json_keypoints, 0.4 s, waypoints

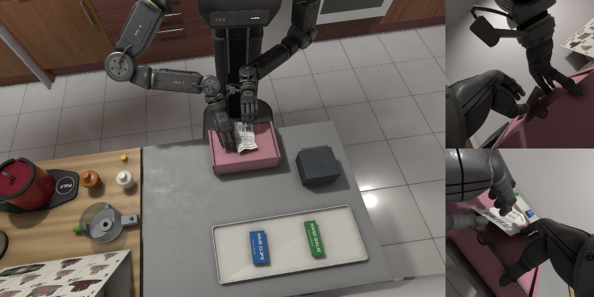R 412 -53 81, 16 3 -99, 91 37 16, 81, tips 13 -15 102, 18 89 104, 5 92 105, -11 90 102, -24 88 85. L 370 12 114, 83 -3 -56, -56 2 -83, 16, tips 13 -25 104, 18 -54 105, 3 -54 105, -11 -54 102, -23 -56 92. Base. Camera 936 -32 982, -47 -4 -88, 1 100 -5
{"right": {"points": [392.2, -56.3, 199.3, 365.8, -71.4, 72.8, 457.8, -34.1, 89.2], "thumb": [12.7, -14.8, 101.7], "index": [17.8, 89.3, 104.1], "middle": [4.9, 92.2, 104.8], "ring": [-10.6, 90.1, 102.4], "little": [-23.6, 88.2, 85.4]}, "left": {"points": [270.1, 15.9, 181.5, 359.5, 12.7, 99.5, 379.6, 11.9, 129.2], "thumb": [13.1, -25.2, 104.2], "index": [17.7, -53.7, 105.4], "middle": [3.2, -53.6, 105.4], "ring": [-10.8, -54.1, 101.7], "little": [-22.6, -56.0, 91.8]}, "base": [0.0, 0.0, 0.000]}

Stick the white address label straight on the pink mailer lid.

{"right": {"points": [390.7, -50.7, 196.4, 368.5, -73.0, 70.8, 445.2, -14.8, 84.6], "thumb": [12.7, -5.7, 105.0], "index": [17.4, 89.0, 104.3], "middle": [0.9, 87.6, 106.6], "ring": [-10.6, 90.3, 102.4], "little": [-23.8, 87.6, 85.7]}, "left": {"points": [247.2, 110.1, 218.7, 336.5, 107.0, 136.6, 356.5, 106.3, 166.2], "thumb": [10.6, -25.3, 104.2], "middle": [3.3, -53.6, 105.4], "ring": [-10.8, -54.1, 101.6], "little": [-22.7, -56.2, 91.8]}}
